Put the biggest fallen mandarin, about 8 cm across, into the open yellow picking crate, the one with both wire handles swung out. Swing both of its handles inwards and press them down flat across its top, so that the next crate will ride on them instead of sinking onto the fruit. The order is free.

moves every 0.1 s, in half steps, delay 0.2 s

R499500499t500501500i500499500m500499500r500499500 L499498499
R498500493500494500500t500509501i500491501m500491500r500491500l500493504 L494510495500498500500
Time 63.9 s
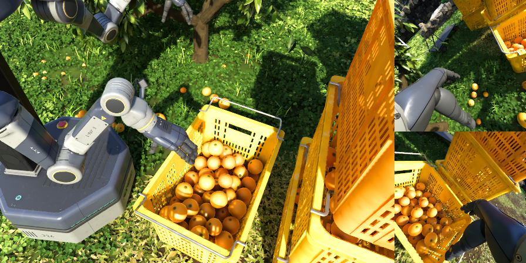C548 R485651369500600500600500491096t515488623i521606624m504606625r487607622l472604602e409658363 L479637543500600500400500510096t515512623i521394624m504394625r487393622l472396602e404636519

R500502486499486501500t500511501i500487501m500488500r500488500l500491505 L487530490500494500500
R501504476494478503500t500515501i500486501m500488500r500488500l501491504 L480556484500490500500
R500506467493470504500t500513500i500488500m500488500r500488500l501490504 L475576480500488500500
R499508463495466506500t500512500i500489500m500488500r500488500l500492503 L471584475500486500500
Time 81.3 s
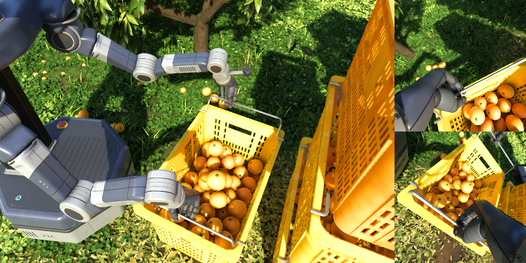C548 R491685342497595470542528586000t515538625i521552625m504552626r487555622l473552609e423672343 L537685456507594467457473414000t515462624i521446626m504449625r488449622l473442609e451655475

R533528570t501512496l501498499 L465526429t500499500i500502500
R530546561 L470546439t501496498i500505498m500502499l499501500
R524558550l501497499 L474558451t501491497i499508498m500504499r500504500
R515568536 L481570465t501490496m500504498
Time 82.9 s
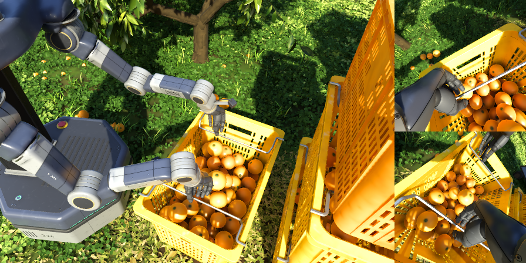C548 R500702362497595470543528586017t515530624i521562625m504562625r487563622l472565609e423673350 L525701435507594467457473414017t515469624i521437625m504437625r488437621l472435609e444665468

R497510494 L500508494
Ri500502501
Lm500499501r500499501
L499506499
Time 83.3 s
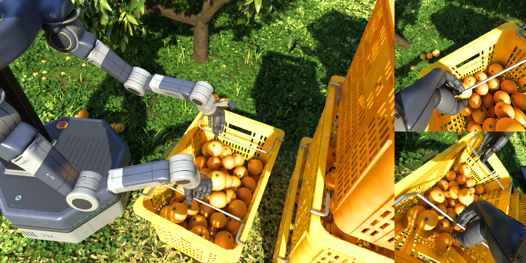C548 R500702361498596471542527586016t515530624i521560625m504562625r487563622l472565609e422673350 L525702435507594467457473414017t515469624i521437625m504438624r488438621l472435609e444664468

R497510497i500504501
R497508497t500497500i501508501m500503500r500503500l500503500 L497504497t500504500i500496500m500494501r500493502l500496500
R497490497499500499500t500489500i501518501m500512500r500510500l500511500 L499488499t500512500i500488500m501488501r500488501l500489500
R494468495496498496500t500481500i501528500m500518500r500516500l500518500 L500466500t500520500i500480500m501479501r500472500l499482500
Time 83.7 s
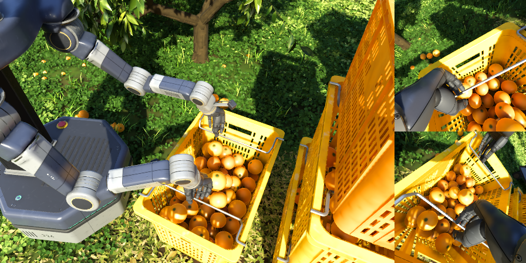C548 R500702361498596471543527586017t515530624i521561624m504563625r487564622l472566609e422673350 L525702435507594467457473414018t515470624i521436625m504438624r488438621l472434610e444664468

R488442483493496490500t500481500i500529498m500515500r500514500l500518500 L505438510t500519500i500482500m501477500l500483500
R482426469494496486500i499511499m500512500r500512500 L506418520t500512500m500487500r500488499
R478426460494496486500i499500501r500508500 L511414527m499496500r500499500l501495499
R476432458494496489500i500494501m500504500 L514420529m499501500
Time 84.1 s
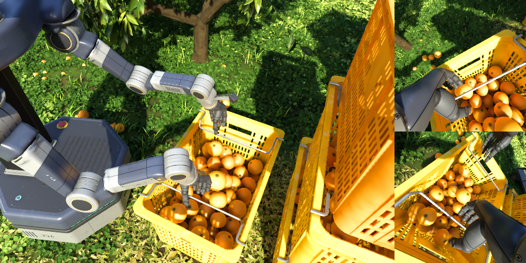C548 R497691357505594467543528586061t515510625i521591624m504582625r487581622l472587609e422674349 L526690437507594467457473414061t515490624i521416625m505413625r488412621l472414610e447661468

R480444462494496492500l500501500 L512436525
R485460472496498493500 L506454517r500501500l500499500e517474511
R491478486 L503476508
hold
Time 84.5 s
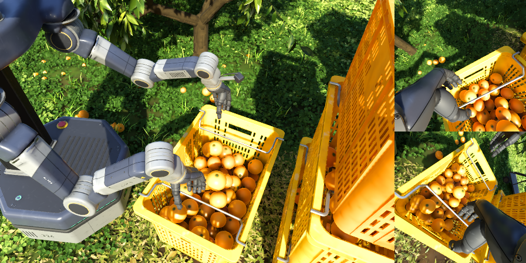C548 R493679349513592464542528586062t515508624i521585625m504585625r487586622l472588609e422673346 L528676442507594466457472414063t515492624i521415625m504414625r488413621l473412609e452655470

hold
hold
hold
L499498501
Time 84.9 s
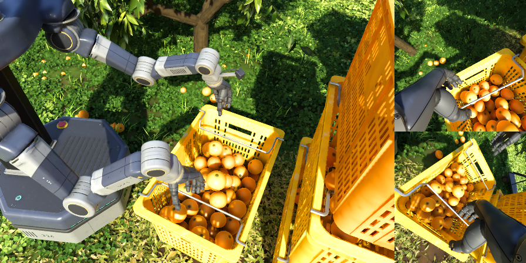C548 R493678349513592464543528586062t515508624i521585625m504585625r487586622l472588609e422673345 L529675442507594467457473414063t515492624i521415625m504414625r488414621l473412609e452654471

hold
hold
hold
hold
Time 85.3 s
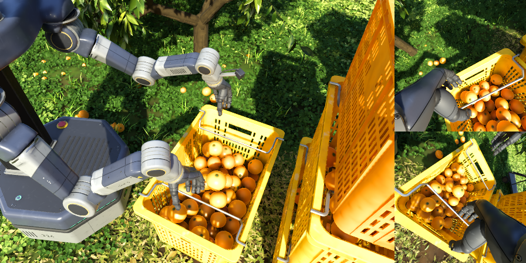C548 R493678349513592464542528586062t515508624i521585625m504585625r487586622l472588609e422673345 L529675442507594467457473414063t515492624i521415625m504414625r488414621l473412609e452654471

hold
hold
hold
hold
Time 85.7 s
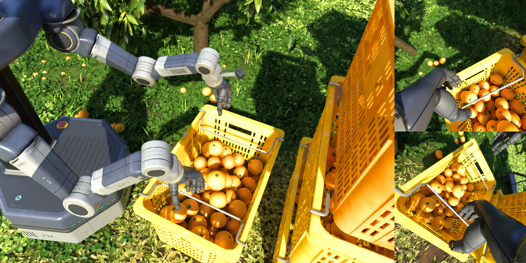C548 R493678349513592464543528586062t515508624i521585625m504585625r487586622l472588609e422673345 L529675442507594467457473414063t515492624i521415625m504414625r488414621l473412609e452654471

done
